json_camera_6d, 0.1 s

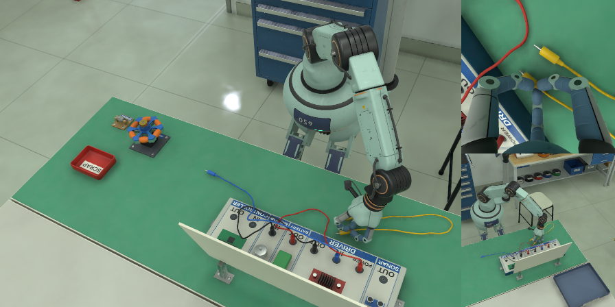R 348 227 1328, -21 63 75, 98 15 14, 7, tips 0 -15 130, 8 3 132, -10 4 132. Base. Camera 1191, -9 -65 -75
{"arm": {"position": [0.348, 0.227, 1.328], "rotation": [0.026, -0.759, 0.650, 0.978, 0.155, 0.141], "gripper": 0.007, "thumb": [0.000, -0.015, 0.130], "index": [0.008, 0.003, 0.132], "middle": [-0.010, 0.004, 0.132]}, "base": [0.000, 0.000, 0.000]}

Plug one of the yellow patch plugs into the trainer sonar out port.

{"arm": {"position": [0.347, 0.218, 1.317], "rotation": [0.026, -0.759, 0.650, 0.978, 0.154, 0.140], "gripper": 0.000, "thumb": [0.000, -0.014, 0.129], "index": [0.000, 0.000, 0.126], "middle": [-0.003, 0.001, 0.127]}, "base": [0.000, 0.000, 0.000]}
